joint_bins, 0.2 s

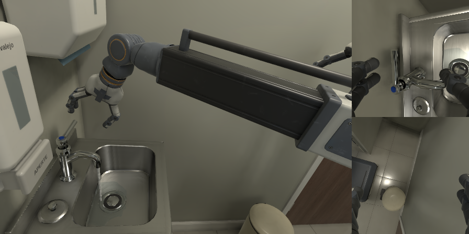R joints -18 116 102 23 -102 6, 517 81 1235, 9 43 -90, 93 29 23, 126, tips 0 -75 146, 12 74 147, -12 74 147. L joints 56 95 247 -2 -64 26, 481 833 1066, 25 44 -86, -7 -88 -47, 82, tips 0 49 145, 12 -50 147, -12 -50 147. Torso joints 715. Camera -28 680 1363, 86 -16 -48, -11 -98 14

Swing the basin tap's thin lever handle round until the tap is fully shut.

128 128 128 128 128 128 255 128 128 128 128 128 128 128 128 128 130 121 140 130 142 125 156 128 129 128 128 129 128 128 129 128 128
